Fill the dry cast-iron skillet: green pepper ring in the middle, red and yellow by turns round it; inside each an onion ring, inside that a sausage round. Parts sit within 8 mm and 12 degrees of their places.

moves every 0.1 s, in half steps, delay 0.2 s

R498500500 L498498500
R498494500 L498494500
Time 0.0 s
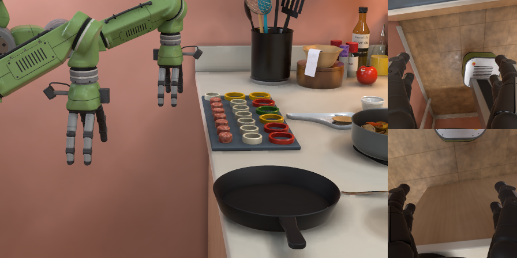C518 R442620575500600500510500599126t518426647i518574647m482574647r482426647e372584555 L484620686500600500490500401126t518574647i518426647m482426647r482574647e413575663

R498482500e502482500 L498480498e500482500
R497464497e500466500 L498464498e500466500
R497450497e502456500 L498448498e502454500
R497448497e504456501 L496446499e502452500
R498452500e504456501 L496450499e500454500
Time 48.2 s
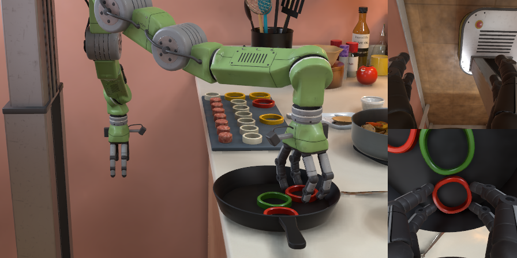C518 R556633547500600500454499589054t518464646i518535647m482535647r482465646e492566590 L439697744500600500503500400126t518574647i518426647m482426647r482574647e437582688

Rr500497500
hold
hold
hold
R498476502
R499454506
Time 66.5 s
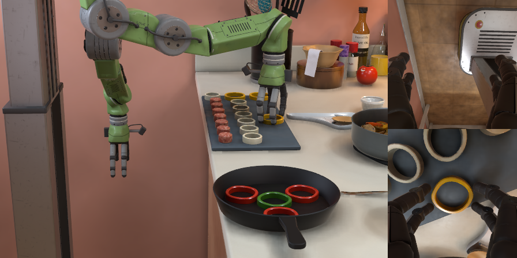C518 R555631671500600500539500592064t518460646i518540646m482540646r482460646e484569642 L439697744500600500503500400126t518574647i518426647m482426647r482574647e437582688

Rt500505500i500495500m500495500r500505500
hold
Rt500505500i500495500m500495500r500505500
Rt500501500i500495500m500495500r500505500
Rt500499500i500499500m500501500
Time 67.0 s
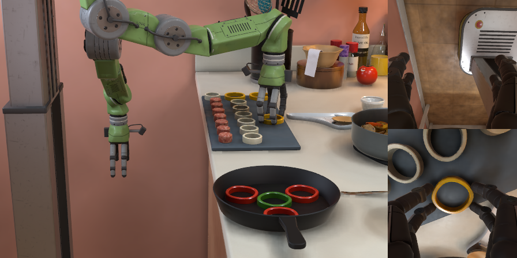C518 R555631671500600500539500592057t518464646i518537646m482537646r482463646e484569642 L439697745500600500503500400126t518574647i518426647m482426647r482574647e437582688

Rt500502500i500497500m500497500r500503500
Rt500507499i500492499m500492499r500508499
Ri500491499m500490499r500508499
Rr500508499
hold
Rm500493499
Rr500508499
R498496500
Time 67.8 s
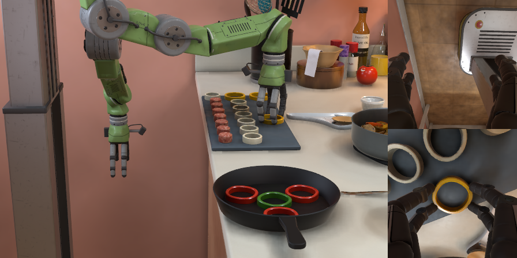C518 R555631671500600500539500592051t518466646i518533647m482534647r482467646e484569642 L439697745500600500503500400126t518574647i518426647m482426647r482574647e437582688

R498478500
R499458494
R498444471
R499446440
R500460410
R500480391
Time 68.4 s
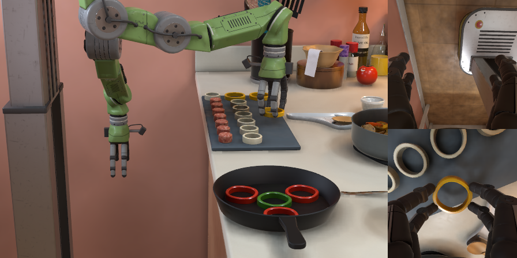C518 R556624669500600500539500592050t518467646i518533647m482534647r482467646e484566641 L439697745500600500503500400126t518574647i518426647m482426647r482574647e437582688

R500494383
R500498383
R500500383
R500498383
R499498385
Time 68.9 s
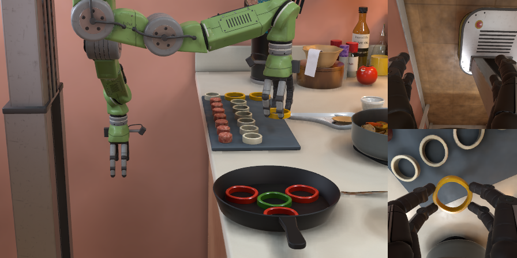C518 R556619642500600501539499592050t518467646i518533647m482534647r482467646e480567630 L439697744500600500503500400126t518574647i518426647m482426647r482574647e437582688

R499500385
R499500385
R499498385
R501498385
R501498385
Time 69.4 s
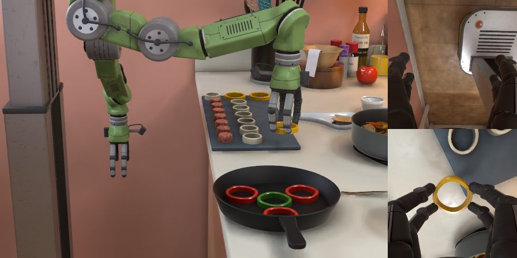C518 R556619612500600501539499592050t518467646i518533647m482534647r482467646e480567620 L439697744500600500503500400126t518574647i518426647m482426647r482574647e437582688

R499498385
R499498387
R499498387
R499498387
R499498385e527494443 Le502500500
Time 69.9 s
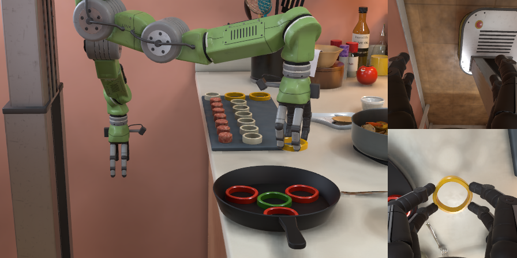C518 R556619582500600501539499592050t518467646i518533647m482534647r482467646e485566608 L439697744500600500503500400126t518574647i518426647m482426647r482574647e437582688

R501498385
R501498387
R501496387
R500498393
R500502402
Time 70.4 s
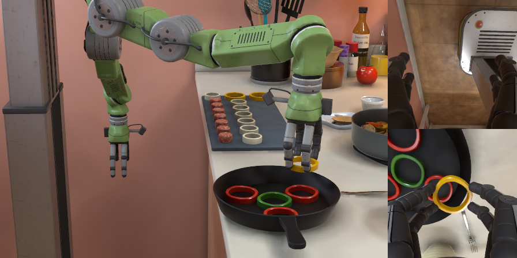C518 R557619552500600501539499592050t519467646i518533647m482533646r482468646e492561593 L439697744500600500503500400126t518574647i518426647m482426647r482574647e437582688

R500508426
R501512451
R501514478
R499508494
R499504504
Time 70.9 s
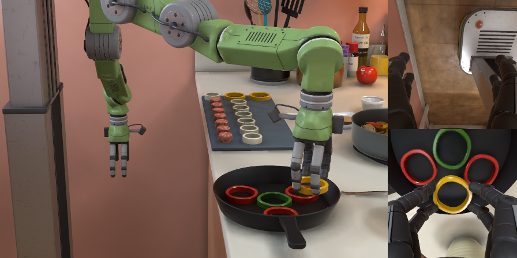C518 R557621529500600501539499592050t519467646i518533647m482533646r482468646e498551578 L439697744500600500503500400126t518574647i518426647m482426647r482574647e437582689

hold
hold
hold
hold
hold
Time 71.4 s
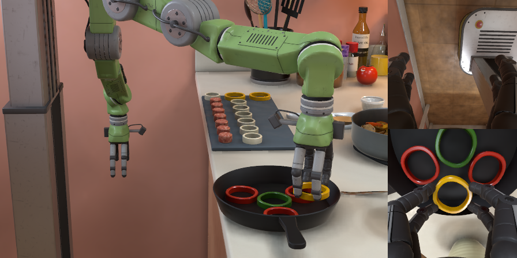C518 R557623528500600500539500592050t519467646i518533647m482533646r482468646e498550577 L439697744500600500503500400126t518574647i518426647m482426647r482574647e437582689

hold
R497496505
hold
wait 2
R497508503
R497520503
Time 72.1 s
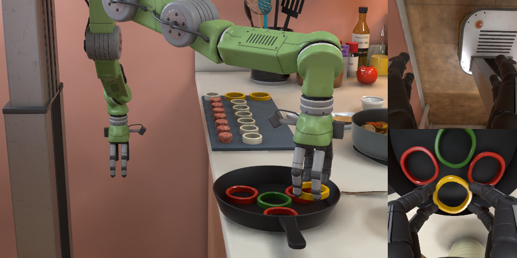C518 R557623529500600500539500592050t519467646i518533647m482533646r482468646e498551578 L439697744500600500503500400126t518574647i518426647m482426647r482574647e437582689

R497524503
R498520502
R498516502
R498510502
R498504502
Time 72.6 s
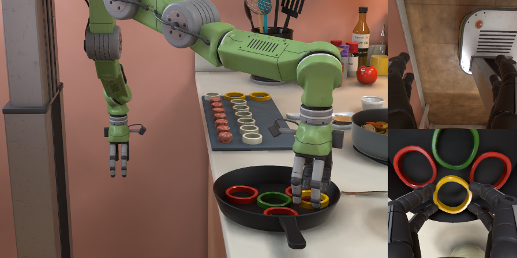C518 R557628529500600500539500592050t519467646i518533647m482533646r482468646e498551577 L439697744500600500503500400126t518574647i518426647m482426647r482574647e437582689

Rt500502500i500495499m500495499r500505499
R497500503t500501500i500498500m500498500r500502500
Rt500499500i500501500m500501500r500499500
Rt500499500i500502500m500502500r500499500
Rt500498500i500502500m500502500r500498500
Rt500497500i500503500m500503500r500498500
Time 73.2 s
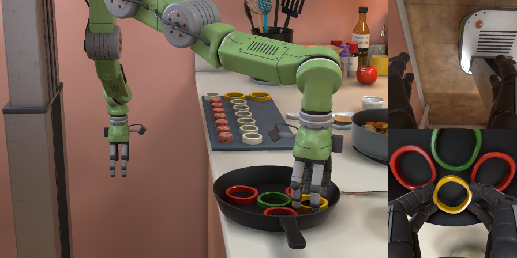C518 R557630529500600500539500592051t519467646i518533647m482533647r482467647e499551577 L439697744500600500503500400126t518574647i518426647m482426647r482574647e437582689

Rt500494500i500506500m500506500r500493500
Rm500505500r500494500
hold
hold
hold
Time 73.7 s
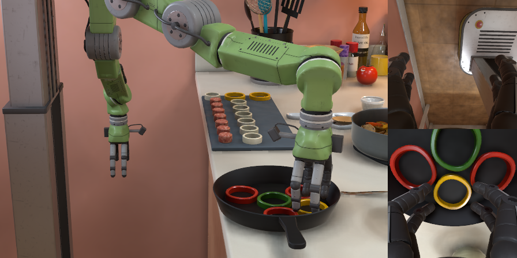C518 R557630529500600500539500592062t519461646i518539647m482539647r482461647e499551577 L439697744500600500503500400126t518574647i518426647m482426647r482574647e437582689

hold
R497476503
R496456509
R494446538
R488450571500502500500
R486466599
R485482613
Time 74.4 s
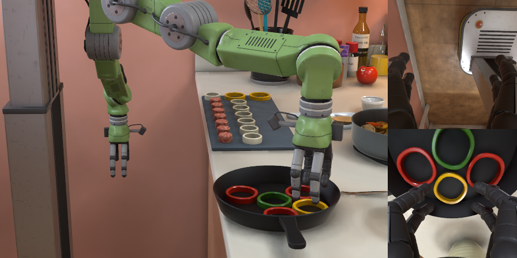C518 R557623531500600500539500592065t519460646i518541647m482540647r482460647e497553580 L439697744500600500503500400126t518574647i518426647m482426647r482574647e437582689

R483496621502502502500e466544568
R483498619502504502500e467538566
R483500619502504500500e465528562 Le498502498
R485500620502504500500e466520560
R483502619e467520556
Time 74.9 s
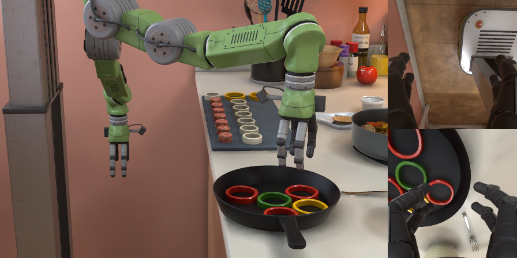C518 R554618559500600499541501591065t519460646i518541647m482540647r482460647e487565598 L439697744500600500503500400126t518574647i518426647m482426647r482574647e437582689

R485500620502502500500
R485500620502504500500
R485500622
R483500619502502502500
R483502619502502502500
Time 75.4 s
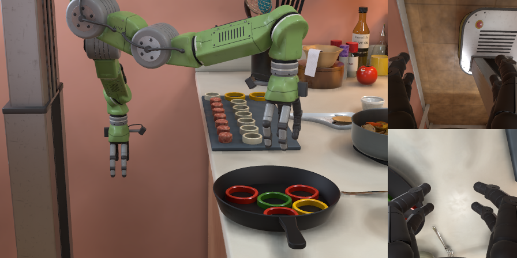C518 R550618589501600499544500590065t519460646i518541647m482540647r482460647e478570613 L439697744500600500503500400126t518574647i518426647m482426647r482574647e437582689

R485500620502504500500
R485500620
R486500618502502500500
R484500617502502500500
R484500617502504500500
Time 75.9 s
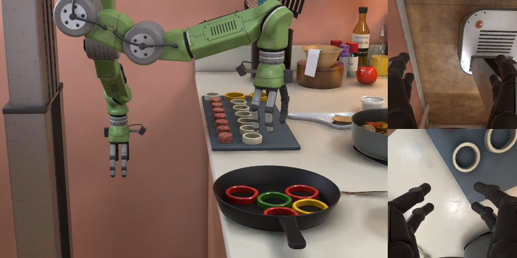C518 R547618619501600499546501589065t519460646i518541647m482540647r482460647e471570623 L439697744500600500503500400126t518574647i518426647m482426647r482574647e437582689

R484500617e501498531
R484500617502502500500e505500532
R484498617502502500500
R486498618502504500500
R484500617
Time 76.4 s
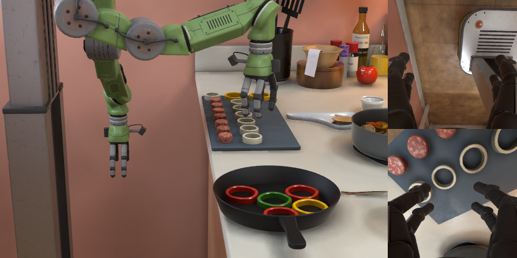C518 R543619649500600499548501588065t519460646i518541647m482540647r482460647e469569631 L439697744500600500503500400126t518574647i518426647m482426647r482574647e437582688

R484498615502502500500
R484498615502502500500
R486498616502504500500
R484498615
R484498615502502498500
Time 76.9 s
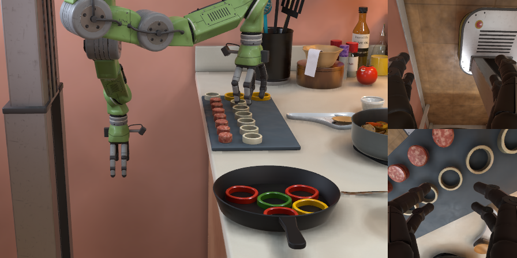C518 R540618680500600499551501586065t519460646i518541647m482540647r482460647e473565643 L439697744500600500503500400126t518574647i518426647m482426647r482574647e437582688

R484498615502502498500
R484498615502504498500e522482566 Le500498500
R485498613
R485502609502502498500
R488508600502502498500
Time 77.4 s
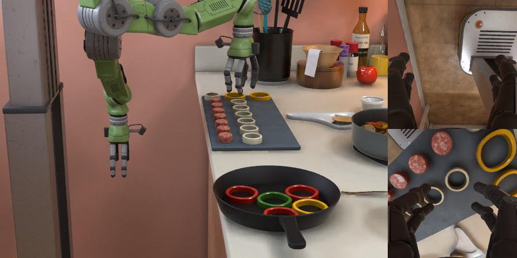C518 R536619710500600499553501585065t519460646i518541647m482540647r482460647e479559659 L439697745500600500503500400126t518574647i518426647m482426647r482574647e437582688

R492518572
R494524544502502500500
R496522518
R500514502
R501506496502500498500
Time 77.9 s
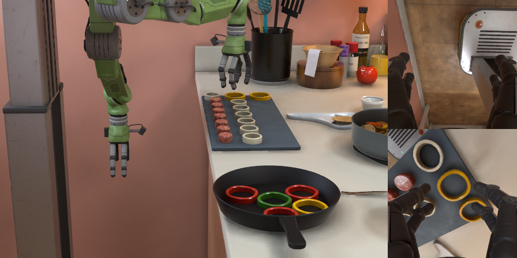C518 R534622732500600499555501584065t519460646i518541647m482540647r482460647e484553674 L439697745500600500503500400126t518574647i518426647m482426647r482574647e437582688

R499502496
R498500498
hold
hold
hold
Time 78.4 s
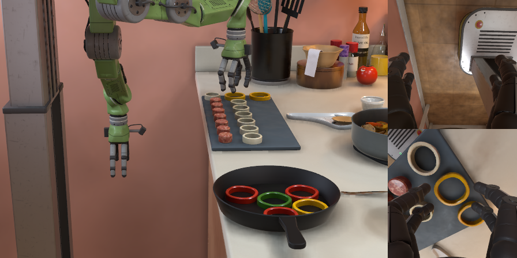C518 R534624733500600500555500583065t519460646i518541647m482540647r482460647e484554674 L439697745500600500503500400126t518574647i518426647m482426647r482574647e437582688

hold
hold
R497498495
R497498493
hold
hold
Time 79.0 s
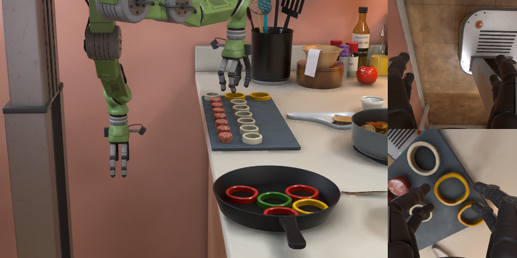C518 R534624733500600500555500583065t519460646i518541647m482540647r482460647e484554674 L439697745500600500503500400126t518574647i518426647m482426647r482574647e437582688

R498502498
R498510498
R498520498
R498524498
R498522498
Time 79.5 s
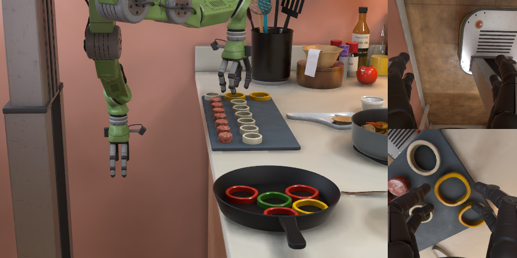C518 R534626732500600500555500584065t519460646i518541647m482540647r482460647e484554674 L439697745500600500503500400126t518574647i518426647m482426647r482574647e437582688

R498516498
R498512500
R498506500
R498504500
R498500498
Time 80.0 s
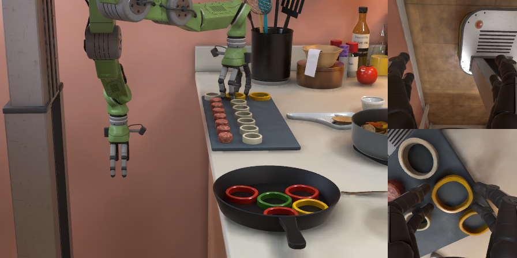C518 R534631732500600500555500583065t519460646i518541647m482540647r482460647e484556675 L439697745500600500503500400126t518574647i518426647m482426647r482574647e437582688

Rt500505500i500495500m500495500r500505500
hold
Ri500495500m500495500r500505500
Rt500505500i500495500m500495500r500505500
Ri500495500m500495500r500505500
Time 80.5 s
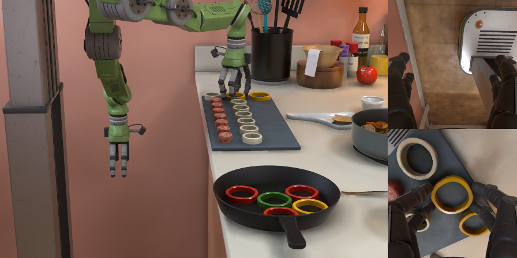C518 R534631732500600500555500583057t519464646i518537647m482537647r482463647e484556675 L439697745500600500503500400126t518574647i518426647m482426647r482574647e437582688

Rt500500501i500499500m500499500r500501500
Rt500503500i500494499m500494499r500505499
Rt500506499i500491498m500491498r500509498
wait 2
R498478498m500493499
R497456493
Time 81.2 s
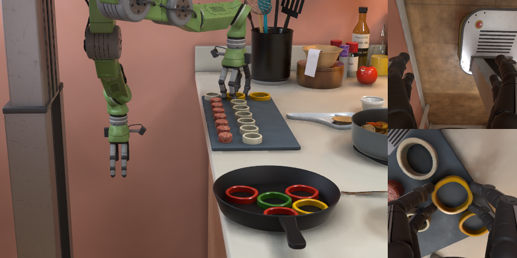C518 R534631732500600500555500583052t519466647i518534646m482533646r482466646e484556675 L439697745500600500503500400126t518574647i518426647m482426647r482574647e437582688

R499442469502504500500r500507499
R500444438500508500500
R502460410500510500500
R502480392500514502500e477528429
R502494382500516502500e474534426
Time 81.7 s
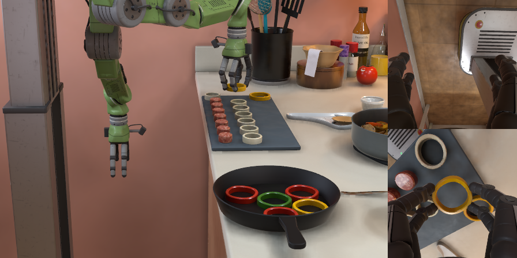C518 R534621727500600501557499582051t519467646i518533646m482533646r482467646e482556669 L439697745500600500503500400126t518574647i518426647m482426647r482574647e437582688

R502498382498516502500 Le498502498
R502500384498516502500
R502502382498516500500
R504500382498516500500
R502500382498518502500
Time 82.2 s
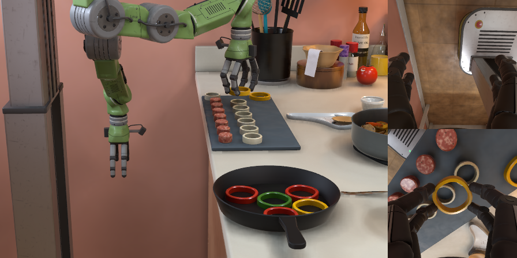C518 R535619698500600501567499574050t519467646i518533646m482533646r482467646e475563650 L439697744500600500503500400126t518574647i518426647m482426647r482574647e437582688

R502500384498518502500
R502502384498516500500
R502500382498516500500
R504500384500516500500
R504500384500516502500
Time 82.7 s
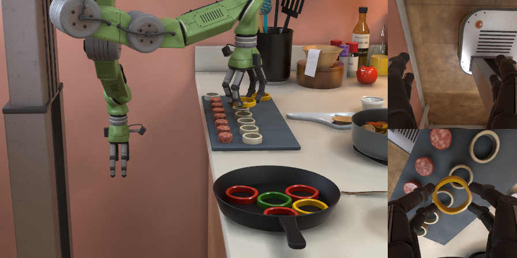C518 R536619668500600501578499563050t519467646i518533646m482533646r482467646e467566636 L439697744500600500503500400126t518574647i518426647m482426647r482574647e437582688

R503500386498516502500
R501500385498516500500e490512473 Le500498500
R501500385498516500500
R503500386498516500500
R504498384498516500500
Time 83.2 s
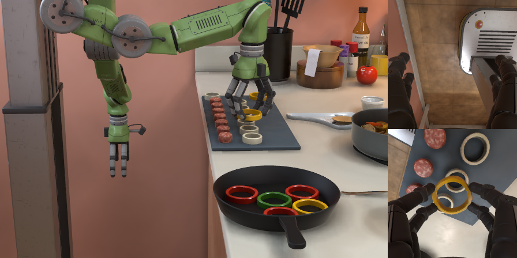C518 R537619638500600501586500551050t519467646i518533646m482533646r482467646e462568627 L439697744500600500503500400126t518574647i518426647m482426647r482574647e437582688

R504500384498516500500
R503500386498516500500
R503498386498516500500
R503498386498516500500
R503498386498516500500
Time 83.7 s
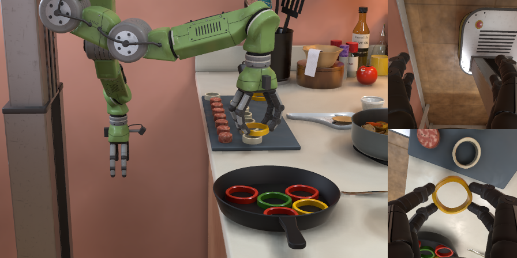C518 R538619608500600501592499538050t519467646i518533646m482533646r482467646e463568621 L439697744500600500503500400126t518574647i518426647m482426647r482574647e437582688

R503498386498516500500
R503500386498516500500e533500456 Le500498500
R503500388498516500500e533500452 Le500496500
R504500392498516500500
R504502400496516499500
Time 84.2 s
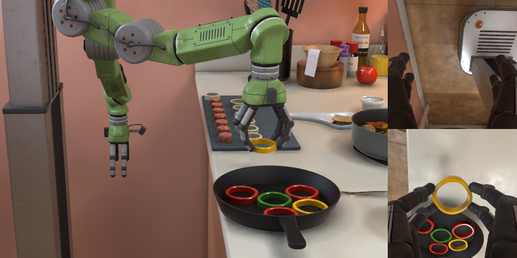C518 R539619578500600502597500525050t519467646i518533646m482533646r482467646e470567610 L439697744500600500503500400126t518574647i518426647m482426647r482574647e437582689

R503508425496514499500
R501514451498510500500
R499512477
R499508494
R500504502
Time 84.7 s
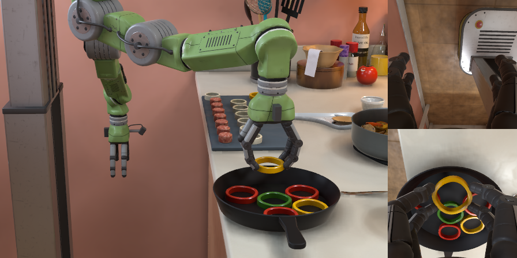C518 R540622556500600501599500512050t519467646i518533646m482533646r482467646e477566599 L439697744500600500503500400126t518574647i518426647m482426647r482574647e437582689

R499502504
hold
hold
hold
hold
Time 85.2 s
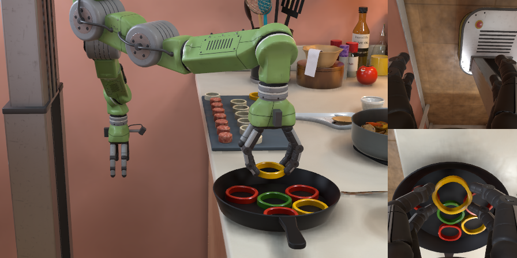C518 R540623555500600500599500512050t519467646i518533646m482533646r482467646e477566599 L439697744500600500503500400126t518574647i518426647m482426647r482574647e437582689

hold
R497496505
R496496507
hold
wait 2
R500510500
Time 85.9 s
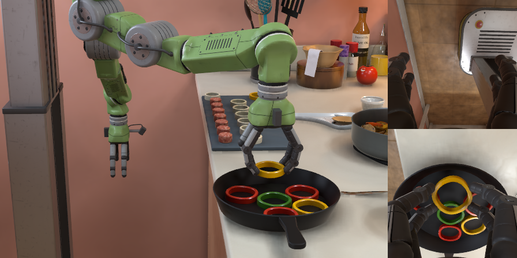C518 R540623556500600500599500512050t519467646i518533646m482533646r482467646e477566599 L439697744500600500503500400126t518574647i518426647m482426647r482574647e437582689

R500520500
R500524502
R498522502
R500516502
R498512502
R498506502
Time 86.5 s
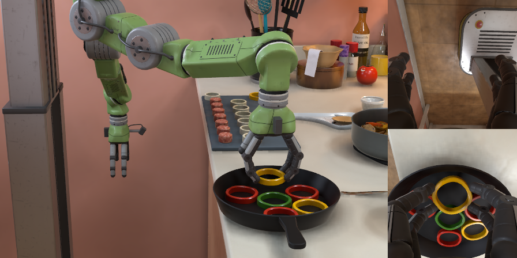C518 R540628555500600501599500512050t519467646i518533646m482533646r482467646e477568599 L439697744500600500503500400126t518574647i518426647m482426647r482574647e437582689

Rt500503499i500496500m500495500r500505500
Rt500501500i500499500m500498500r500502500
R497498503t500499500i500501500m500501500r500499500
Rt500498500i500501500m500501500r500499500
Rt500498500i500502500m500502500r500498500
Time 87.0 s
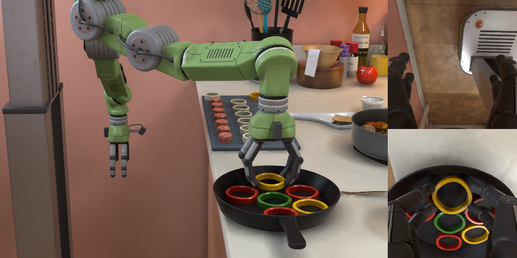C518 R540630555500600500599500512051t519467646i518534646m482533646r482467646e477569599 L439697744500600500503500400126t518574647i518426647m482426647r482574647e437582689

Rt500497500i500502500m500502500r500498500
Rt500495500i500505500m500505500r500494500
Rm500505500r500495500
Ri500504500
hold
